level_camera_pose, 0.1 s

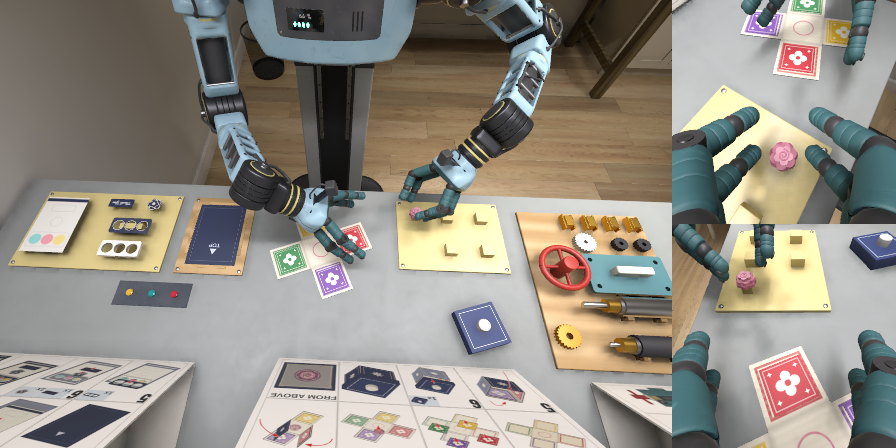R 36 590 336, 81 59 -3, -4 0 -100, 112, tips 19 -68 132, 19 68 131, -19 66 131, -19 -66 131. L 168 582 382, -63 69 -35, -48 0 88, 39, tips 19 27 131, 19 -27 131, -19 -28 131, -19 27 131. Base. Camera 1445, 0 87 50, 100 0 0
R509647334581559497496500400112t500500500i500500500m500500500r500500500 L542645346437569465452500588039t500500500i500500500m500500500r500500500 B500500500

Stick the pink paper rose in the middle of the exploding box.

L542649346437570466452500588033t500497499i500504499m500505499r500496499
